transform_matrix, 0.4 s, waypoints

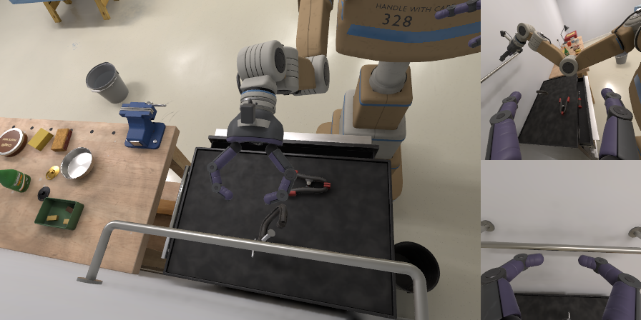R 692 -346 598, 96 0 -27, 0 -100 0, 50, tips 0 -33 130, 0 33 131. L 274 7 553, 26 -92 -29, -92 -15 -36, 126, tips 0 75 146, 0 -74 147. Camera 806 -251 1029, -39 -25 -89, -17 97 -20
right matrix: 0.266 0.004 0.964 0.692 0.001 -1.000 0.004 -0.346 0.964 0.000 -0.266 0.598; gripper: 0.050; thumb: 0.000 -0.033 0.130; index: 0.000 0.033 0.131
left matrix: -0.286 -0.921 0.265 0.274 -0.365 -0.151 -0.919 0.007 0.886 -0.359 -0.293 0.553; gripper: 0.126; thumb: 0.000 0.075 0.146; index: 0.000 -0.074 0.147

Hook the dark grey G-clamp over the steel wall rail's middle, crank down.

right matrix: 0.276 0.005 0.961 0.678 0.007 -1.000 0.003 -0.346 0.961 0.006 -0.276 0.598; gripper: 0.048
left matrix: -0.285 -0.921 0.265 0.275 -0.365 -0.151 -0.918 0.006 0.886 -0.358 -0.293 0.553
